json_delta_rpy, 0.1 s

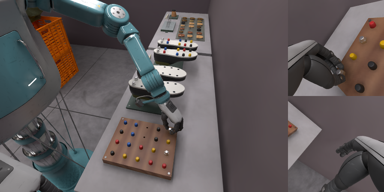R 407 -196 240, 0 0 -100, 100 0 0, 96, tips 15 -12 123, 21 106 124, 4 106 125. L 585 194 24, 0 0 -100, -96 29 0, 9, tips 15 -33 124, 25 -58 126, 6 -57 125. Base. Camera 627 -218 586, -26 68 -68, 94 34 -1

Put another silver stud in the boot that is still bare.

{"left": {"position": {"x": -1.5, "y": 1.3, "z": 7.1}, "rotation": {"roll": 0.0, "pitch": 0.0, "yaw": 4.5}, "grip": 0.00}}
